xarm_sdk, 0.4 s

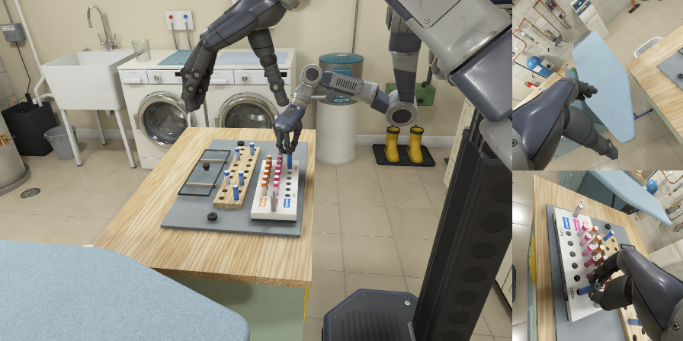R 386 -189 111, 0 0 -100, 61 79 0, 7, tips 15 35 124, 24 56 125, 6 58 125, -10 43 56, -22 42 51. L 420 362 471, 0 0 -100, -100 0 0, 96, tips 15 12 123, 21 -106 124, 4 -106 125, -13 -107 122, -28 -104 102. Base. Camera 321 816 627, 15 -85 -50, -99 -15 -5
right.set_servo_cartesian([385.8, -188.6, 111.3, 180.0, -0.1, 142.1])
right.set_gripper_position(64)
right.move_thumb(14.8, 34.9, 124.2)
right.move_index(24.0, 55.9, 125.4)
right.move_middle(5.8, 58.4, 125.3)
right.move_ring(-10.1, 43.1, 55.8)
right.move_little(-22.0, 41.7, 50.9)
left.set_servo_cartesian([420.1, 361.9, 471.1, 179.8, -0.1, -90.0])
left.set_gripper_position(850)
left.move_thumb(15.1, 12.0, 123.1)
left.move_index(21.1, -105.7, 124.2)
left.move_middle(4.0, -106.2, 125.3)
left.move_ring(-12.5, -106.9, 121.5)
left.move_little(-28.1, -104.4, 102.2)
base.move(0.0, 0.0, 0.0)

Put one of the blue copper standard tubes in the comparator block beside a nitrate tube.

right.set_servo_cartesian([386.4, -188.9, 105.5, 179.9, -0.1, 142.1])
right.set_gripper_position(0)
right.move_thumb(14.3, 46.2, 120.4)
right.move_index(22.8, 51.6, 123.1)
right.move_middle(5.5, 50.7, 121.7)
right.move_ring(-10.2, 43.3, 55.7)
right.move_little(-21.6, 41.4, 51.4)
left.set_servo_cartesian([420.0, 361.8, 471.2, 179.9, -0.1, -90.0])
